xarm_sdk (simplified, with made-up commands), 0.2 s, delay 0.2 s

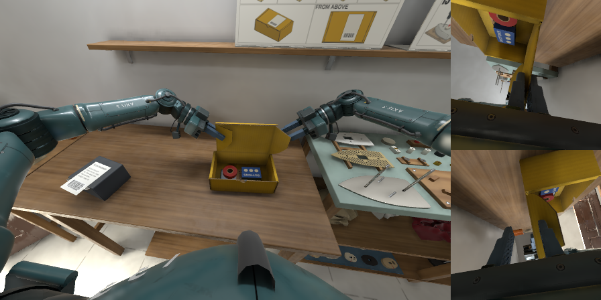R 567 -134 146, -11 80 -59, -99 -13 0, 39. L 536 85 147, 5 -82 -57, 100 6 0, 6. Base. Head 8 42. Camera 112 11 466, 74 10 -67, 14 -99 0
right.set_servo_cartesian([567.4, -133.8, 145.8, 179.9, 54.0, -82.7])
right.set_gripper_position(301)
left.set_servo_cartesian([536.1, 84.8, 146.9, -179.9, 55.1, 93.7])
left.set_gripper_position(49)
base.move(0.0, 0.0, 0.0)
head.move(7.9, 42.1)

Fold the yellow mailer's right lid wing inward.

right.set_servo_cartesian([554.2, -97.3, 146.8, 179.9, 54.3, -82.5])
right.set_gripper_position(171)
left.set_servo_cartesian([537.1, 83.0, 147.1, -180.0, 55.2, 94.4])
left.set_gripper_position(30)
